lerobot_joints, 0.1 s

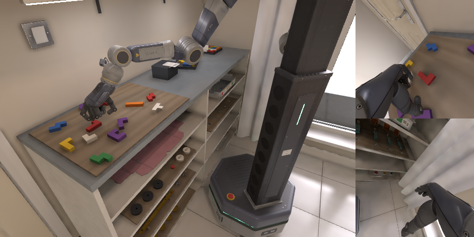R joints -24 17 143 51 25 -59 -136, 220 -330 625, -1 0 -100, 100 1 -1, 96, tips 15 -12 123, 21 106 124, 4 106 125, -13 107 122, -28 104 102. L joints 90 40 26 57 -21 -58 7, -62 770 924, -1 -2 -100, 46 -89 1, 31, tips 16 -15 108, 16 -79 108, 6 -43 74, -10 -40 66, -21 -39 60. Torso joints 716. Base. Camera -729 612 1327, 81 -16 -56, -22 -98 -4
{"right_j1.pos": -24.2, "right_j2.pos": 17.5, "right_j3.pos": 143.2, "right_j4.pos": 51.4, "right_j5.pos": 25.0, "right_j6.pos": -58.9, "right_j7.pos": -136.0, "right_grip.pos": 100, "right_thumb_x.pos": 15.0, "right_thumb_y.pos": -12.1, "right_thumb_z.pos": 123.1, "right_index_x.pos": 21.1, "right_index_y.pos": 105.7, "right_index_z.pos": 124.2, "right_middle_x.pos": 4.0, "right_middle_y.pos": 106.3, "right_middle_z.pos": 125.3, "right_ring_x.pos": -12.5, "right_ring_y.pos": 106.7, "right_ring_z.pos": 121.6, "right_little_x.pos": -28.1, "right_little_y.pos": 104.4, "right_little_z.pos": 102.2, "left_j1.pos": 89.7, "left_j2.pos": 39.8, "left_j3.pos": 25.8, "left_j4.pos": 56.9, "left_j5.pos": -21.2, "left_j6.pos": -57.5, "left_j7.pos": 6.9, "left_grip.pos": 32, "left_thumb_x.pos": 15.6, "left_thumb_y.pos": -15.2, "left_thumb_z.pos": 107.8, "left_index_x.pos": 15.7, "left_index_y.pos": -78.8, "left_index_z.pos": 108.0, "left_middle_x.pos": 6.3, "left_middle_y.pos": -43.4, "left_middle_z.pos": 74.3, "left_ring_x.pos": -9.8, "left_ring_y.pos": -40.3, "left_ring_z.pos": 65.9, "left_little_x.pos": -21.1, "left_little_y.pos": -39.3, "left_little_z.pos": 59.8, "t1.pos": 716.4, "forward.pos": 0.0, "left.pos": 0.0, "turn_left.pos": 0.0}

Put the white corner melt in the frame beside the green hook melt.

{"right_j1.pos": -24.2, "right_j2.pos": 17.5, "right_j3.pos": 143.2, "right_j4.pos": 51.4, "right_j5.pos": 25.0, "right_j6.pos": -58.9, "right_j7.pos": -136.0, "right_grip.pos": 100, "right_thumb_x.pos": 14.9, "right_thumb_y.pos": -12.0, "right_thumb_z.pos": 123.1, "right_index_x.pos": 21.1, "right_index_y.pos": 105.6, "right_index_z.pos": 124.3, "right_middle_x.pos": 3.9, "right_middle_y.pos": 106.3, "right_middle_z.pos": 125.3, "right_ring_x.pos": -12.6, "right_ring_y.pos": 106.7, "right_ring_z.pos": 121.6, "right_little_x.pos": -28.2, "right_little_y.pos": 104.3, "right_little_z.pos": 102.2, "left_j1.pos": 95.6, "left_j2.pos": 47.2, "left_j3.pos": 25.9, "left_j4.pos": 42.8, "left_j5.pos": -25.0, "left_j6.pos": -50.8, "left_j7.pos": 9.6, "left_grip.pos": 32, "left_thumb_x.pos": 15.5, "left_thumb_y.pos": -15.2, "left_thumb_z.pos": 107.9, "left_index_x.pos": 15.5, "left_index_y.pos": -79.1, "left_index_z.pos": 107.8, "left_middle_x.pos": 6.3, "left_middle_y.pos": -43.4, "left_middle_z.pos": 73.7, "left_ring_x.pos": -9.8, "left_ring_y.pos": -40.3, "left_ring_z.pos": 65.6, "left_little_x.pos": -21.7, "left_little_y.pos": -39.2, "left_little_z.pos": 59.1, "t1.pos": 716.4, "forward.pos": 0.0, "left.pos": 0.0, "turn_left.pos": 0.0}
